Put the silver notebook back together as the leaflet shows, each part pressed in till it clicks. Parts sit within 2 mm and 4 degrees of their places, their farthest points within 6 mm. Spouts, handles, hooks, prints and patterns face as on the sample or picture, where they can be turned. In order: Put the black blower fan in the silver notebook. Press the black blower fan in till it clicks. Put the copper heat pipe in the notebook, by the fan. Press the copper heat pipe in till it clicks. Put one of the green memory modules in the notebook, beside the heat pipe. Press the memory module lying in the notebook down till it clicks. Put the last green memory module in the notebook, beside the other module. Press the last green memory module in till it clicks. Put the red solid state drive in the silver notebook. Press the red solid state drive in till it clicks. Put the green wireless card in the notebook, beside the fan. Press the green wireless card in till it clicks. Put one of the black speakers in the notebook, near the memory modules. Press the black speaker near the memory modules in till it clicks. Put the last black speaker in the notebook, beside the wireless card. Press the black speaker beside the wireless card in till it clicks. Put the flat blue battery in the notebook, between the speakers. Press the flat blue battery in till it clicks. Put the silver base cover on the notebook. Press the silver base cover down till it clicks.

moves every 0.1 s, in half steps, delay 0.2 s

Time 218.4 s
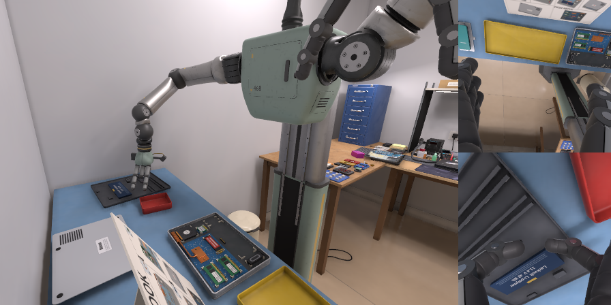C516 R405606481496600498502498400021t500480629i523599633m500519631r477603629e438490534 L539495315500600500436500577126t500576645i523426647m500426647r477426647e610415343

R402520588495592498500
R419530571496576499500
R439534556496558501500
R465526532498534501500
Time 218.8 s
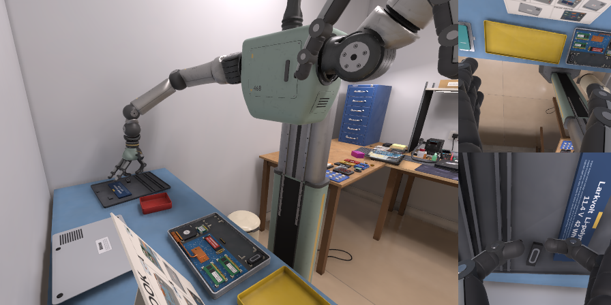C516 R383609501496600496435494424021t500480629i523599633m500519631r477603629e438492533 L539495315500600500436500577126t500576645i523426647m500426647r477426647e610415343

R486512514500514500500
R499502503
R504498501501500502500
R504498501
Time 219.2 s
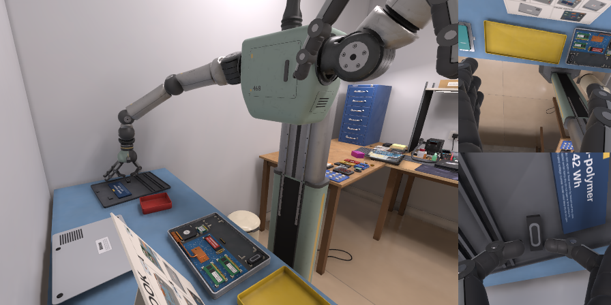C516 R373615508495600496416494447021t500480629i523599633m500519631r477603629e435498527 L539495315500600500437500577126t500576645i523426647m500426647r477426647e610415343

Re496494495
hold
hold
R502502499
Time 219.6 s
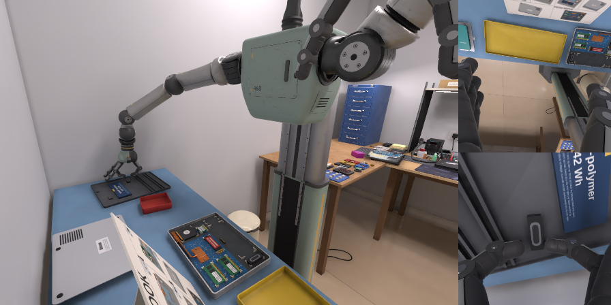C516 R373616509495600496416494447021t500480629i523599633m500519631r477603629e435497527 L539495315500600500436500577126t500576645i523426647m500426647r477426647e610415343

R501506497
R501510496501498502500
R501514497
R502514499
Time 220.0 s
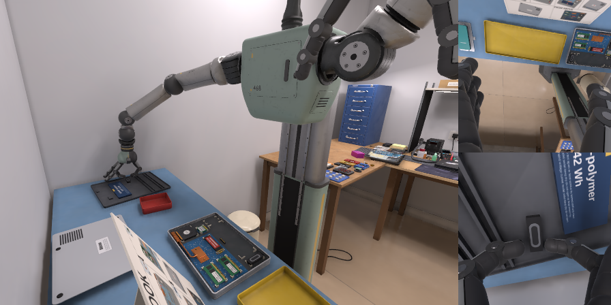C516 R373616508495600496416494447021t500480629i523599633m500519631r477603629e434498526 L539495315500600500436500577126t500576645i523426647m500426647r477426647e610415343

R501512497
R501506497
R503502501
R503500501
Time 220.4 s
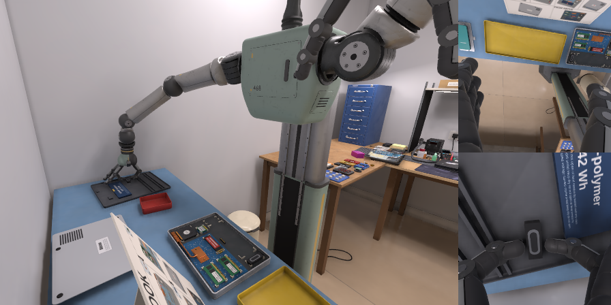C516 R373620508494600497416493446021t500480629i523599633m500519631r477603629e434500524 L539495315500600500436500577126t500576645i523426647m500426647r477426647e610415343

hold
hold
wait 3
R506498498
hold
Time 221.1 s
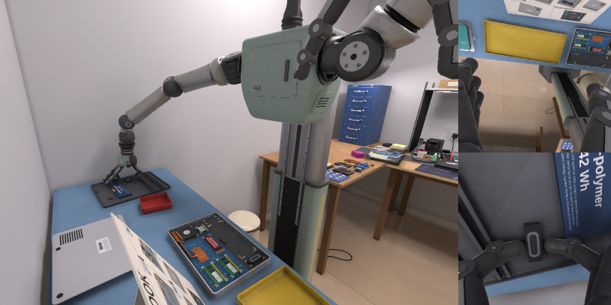C516 R373621508494600497416493446021t500480629i523599633m500519631r477603629e434500524 L539495315500600500436500577126t500576645i523426647m500426647r477426647e610415343

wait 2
Rt500503500m500497500
Rt500505500m500495500
Rm500495500
Rt500504500m500495500
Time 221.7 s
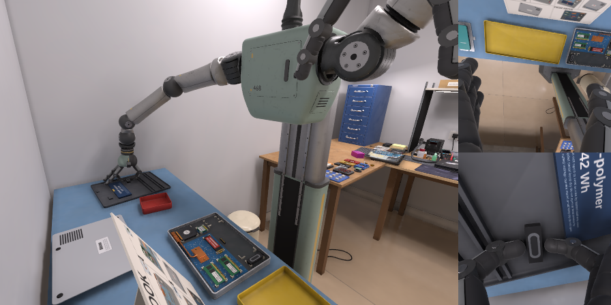C516 R373621508494600497416493446019t500481629i523599633m500518631r477603629e434500524 L539495315500600500436500577126t500576645i523426647m500426647r477426647e610415343

Rt500501500m500497500
Rt500500499i500503497m500497498r500499501
Ri500500499m500496497r500496503
Rt500502498i500498502m500494497r500494505
R504496499i500498502m500496499r500494505
R504492499i500499501r500494505
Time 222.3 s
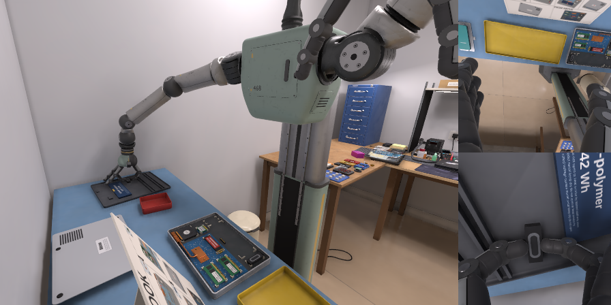C516 R373621508494600497416493446012t500483629i523598633m500514630r477601630e434500524 L539495315500600500436500577126t500576645i523426647m500426647r477426647e610415343

R503484501i500499501r500494505
R503470501t500503499r500496503
R509456495500498500500i500499501m500496498r500499500
R521448486500492500500
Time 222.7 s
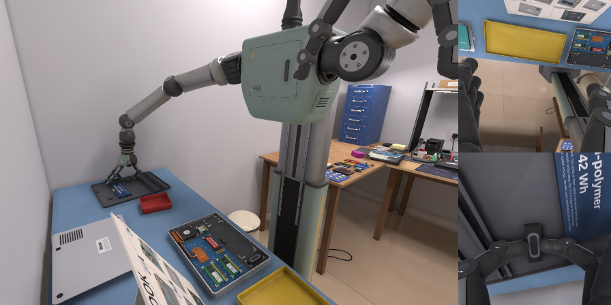C516 R373619507494600497416493446012t500484628i523595636m500513631r477594636e434499525 L539495315500600500436500577126t500576645i523426647m500426647r477426647e610415343

R544452469500482500500
R576462445500470500500
R601476426502460499500
R615488417502454499500
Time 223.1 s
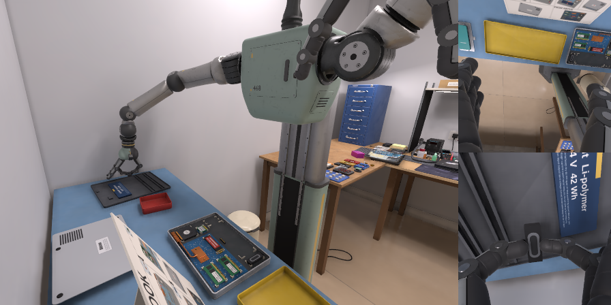C516 R378610504494600496420493440012t500484629i523594636m500513631r477589640e437493532 L539495315501600500436500577126t500576645i523426647m500426647r477426647e610414343

R622496412501452497500
R624500412501450497500
R623500410501450497500e487508481
R623500410501450497500e478512468
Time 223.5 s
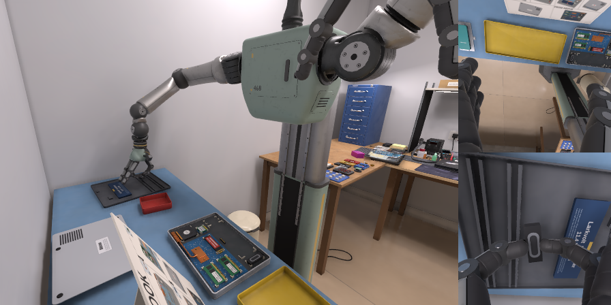C516 R402606487496600496444494417012t500484629i523594636m500513631r477589640e441490538 L539495315500600500436500577126t500576645i523426647m500426647r477426647e610414343

R622498412499452498500e474516456
R625500411499450498500
R625500411499450498500
R622500412499452498500
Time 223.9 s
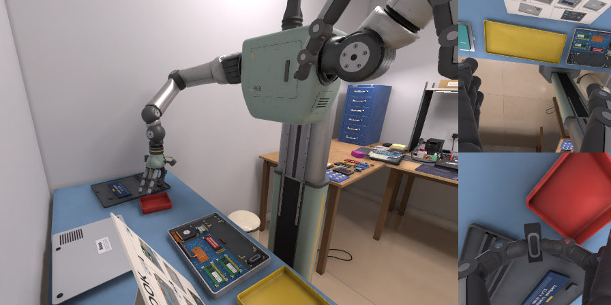C516 R428606467498600495479495402012t500484629i523594636m500513631r477589640e437492532 L539495315501600500436500577126t500576645i523426647m500426647r477426647e610415343

R623498410499450498500e464542392
R624500412499450498500e468542369
R620504415498452501500e483548357
R620514415498452501500e498554350
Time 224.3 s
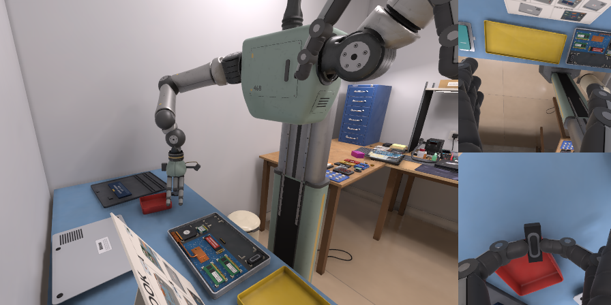C516 R455606448501600495518495402012t500484629i523594636m500513631r477589640e429501513 L539495315500600500437500577126t500576645i523426647m500426647r477426647e610415343

R610524423497456499500e514554361
R592532436497464499500
R563530456500474500500
R533520480500486500500
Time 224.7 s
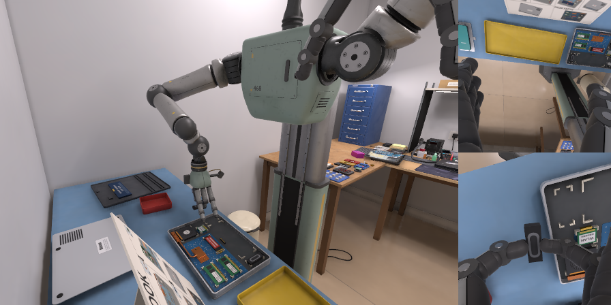C516 R481610429503600494551493414012t500484629i523594636m500513631r477589640e428512481 L539495315500600500437500577126t500576645i523426647m500426647r477426647e610415343

R511510494
hold
hold
hold
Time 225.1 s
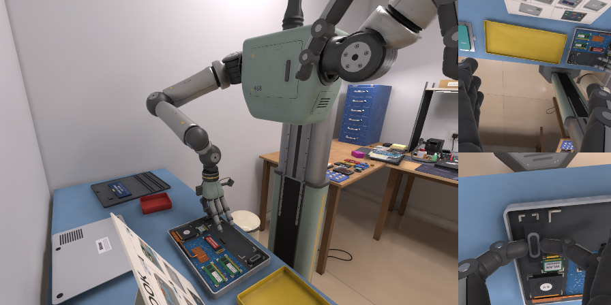C516 R490615423504600495561494421012t500484629i523594636m500513631r477589640e432518470 L540495315500600500437500577126t500576645i523426647m500426647r477426647e610415343

hold
hold
hold
R499500504
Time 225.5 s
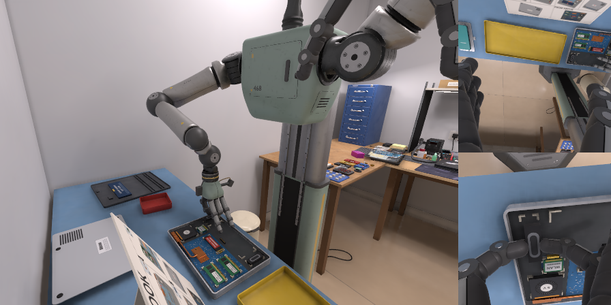C516 R489615423504600495561493421012t500484629i523594636m500513631r477589640e432518470 L539495315500600500436500577126t500576645i523426647m500426647r477426647e610415343

hold
hold
hold
R501502504
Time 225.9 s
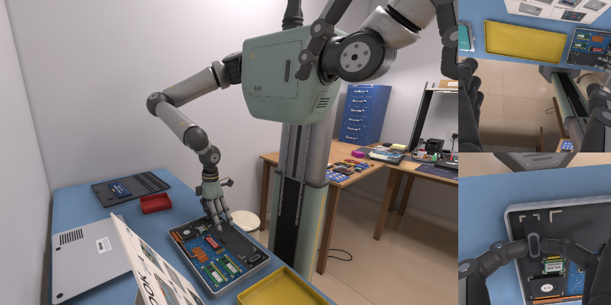C516 R489615423504600495561493421012t500484629i523594636m500513631r477589640e432518471 L539495315500600500436500577126t500576645i523426647m500426647r477426647e610415343

R502504506
R500508506
R499510504498498501500
R501508504
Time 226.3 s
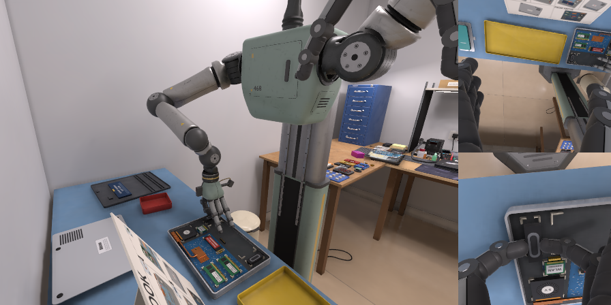C516 R490616423504600495561493421012t500484629i523594636m500513631r477589640e432518471 L539495315500600500436500577126t500576645i523426647m500426647r477426647e610415343

R501506504500500500500
hold
hold
R501502502t500502499m500496498r500504497
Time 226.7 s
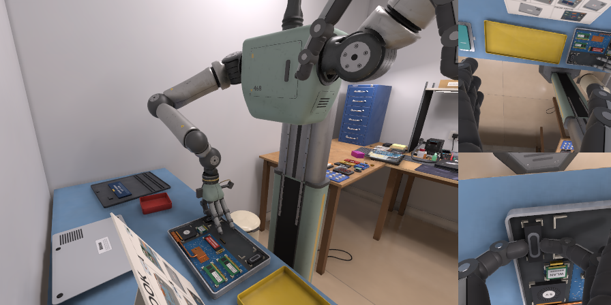C516 R490617424504600494562493422012t500484628i523594636m500513631r477589640e433519472 L539495315500600500436500577126t500576645i523426647m500426647r477426647e610415343

Rt500501500m500499500r500501499
Rt500499500m500501500r500501500
hold
R501496502t500498500m500501500
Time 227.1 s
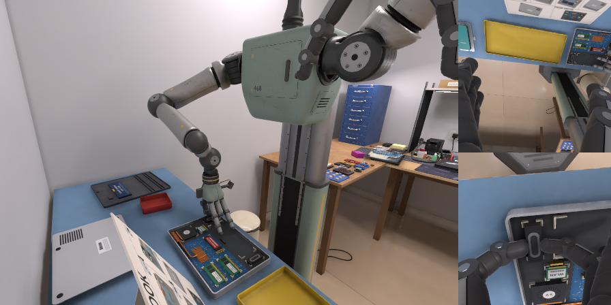C516 R490617424504600495562493422012t500484628i523594636m500514631r477587641e433520472 L539495315500600500436500577126t500576645i523426647m500426647r477426647e610415343

R501490502m500502500
R501484502t500497501i500502498m500504500r500504497
R501482502i500505496m500503500r500509494
R501486502r500510492
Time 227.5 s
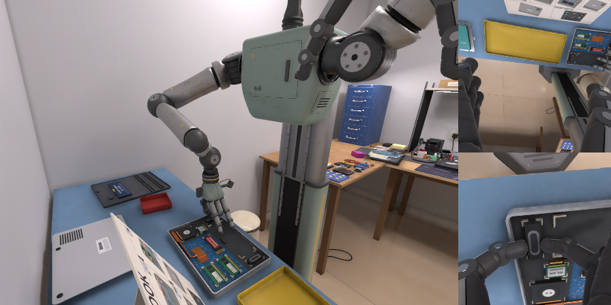C516 R490616424504600494562493422014t500483628i523594636m500515631r477589640e432519472 L539495315500600501436500577126t500576645i523426647m500426647r477426647e610415343

Ri500507494r500509493
Ri500504496r500506495
Ri500504496r500504497
R501500502t500502500i500504496m500498499r500502498
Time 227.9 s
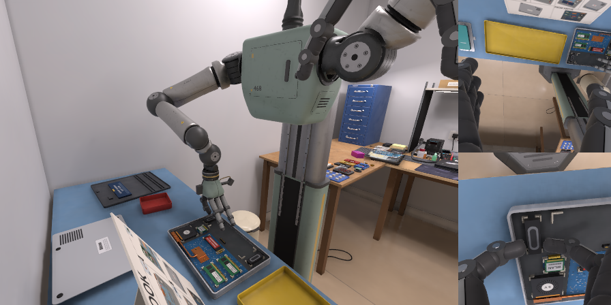C516 R490614424504600494562493422019t500481629i523598633m500517631r477600632e432518472 L539495315500600500436500577126t500576645i523426647m500426647r477426647e610415343

Rt500505500m500494499
R501502502501500502500r500501499
R502502499503500501500t500504500m500495500
R502502499503500501500t500504500m500495500
R500502500503500503500m500495500
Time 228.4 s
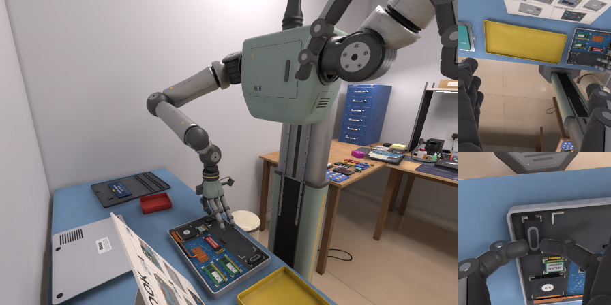C516 R490615424504600495562494421010t500485629i523598634m500513630r477602629e432518471 L539495315500600500436500577126t500576645i523426647m500426647r477426647e610415343

R503504501t500503500m500495500
R502510499503500501500t500504500m500495500
R501516502t500504500m500496500
R501520502t500504500
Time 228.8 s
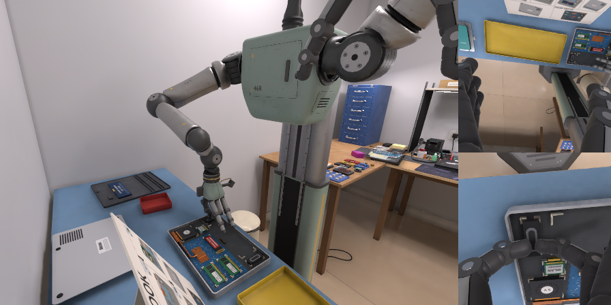C516 R490616423502600497562496421002t500488629i523598634m500507630r477603629e433519468 L539495315500600500436500577126t500576645i523426647m500426647r477426647e610415343

R501524502t500504500
R501530502
R501534502
R501532502500500500500t500501503
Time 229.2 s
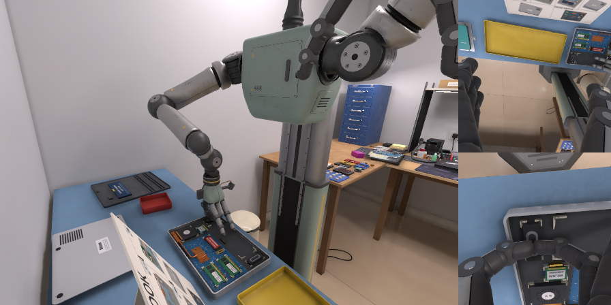C516 R490618423502600498562497422000t500491627i523598634m500506629r477603629e434520468 L540495315500600500437500577126t500576645i523426647m500426647r477426647e610414343

hold
hold
Rt500496504
Rt500494504i500504496m500507504
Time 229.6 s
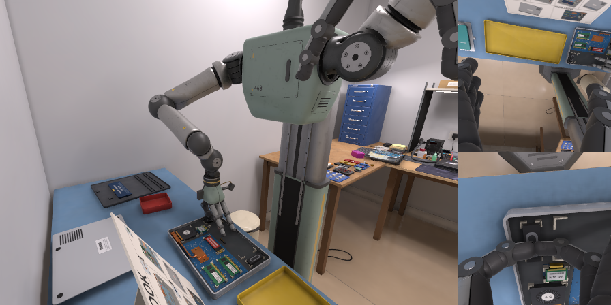C516 R490618423501600497562497422000t500492625i523598634m500506627r477603629e434521468 L540495315500600500436500577126t500576645i523426647m500426647r477426647e610415343

R501524502t500489505m500513505
R499514504t500484507m500519506e500500500
R499490504t500478508m500526506
R494466508t500474508m500529505
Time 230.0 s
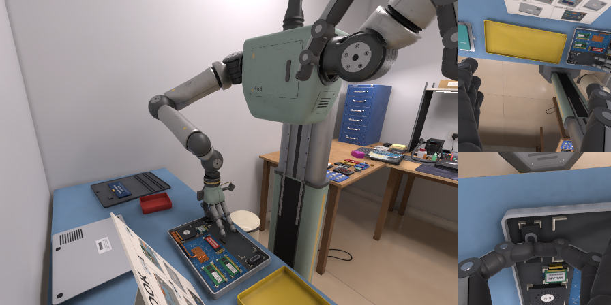C516 R490619423501600498562498422000t500490623i523597634m500507626r477603629e434521467 L540495315500600500436500577126t500576645i523426647m500426647r477426647e610415343

R480446516499492498500t500472504i500504496m500514500
R458442525500482500500t500486502m500507501
R423458540498468501500t500494503m500503504
R393478557500456500500t500501502m500502504
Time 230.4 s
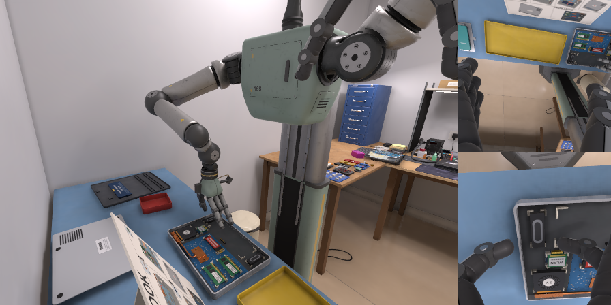C516 R486611425502600498565497424052t500464631i523597634m500534631r477603629e432516468 L539495315500600501437500577126t500576645i523426647m500426647r477426647e610415343

R371490567501450502500e479438626
R363498570501446502500t500502501i500504497e493442619
R363500570500444500500e505450611
R367500568500444500500
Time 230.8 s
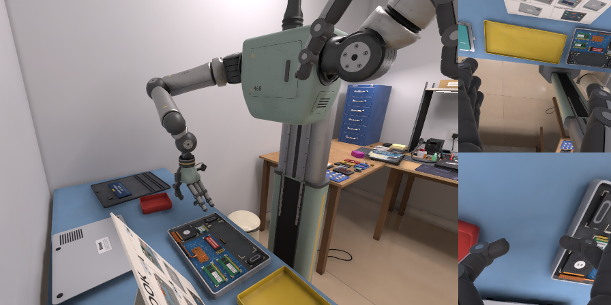C516 R462606437502600498586498450057t500462633i523597634m500536635r477603629e426504491 L539495315500600500436500577126t500576645i523426647m500426647r477426647e610415343

R365498569501444502500i500504496
R363498570501442502500
R367498568501444502500i500504497
R365498569501444502500e505480520
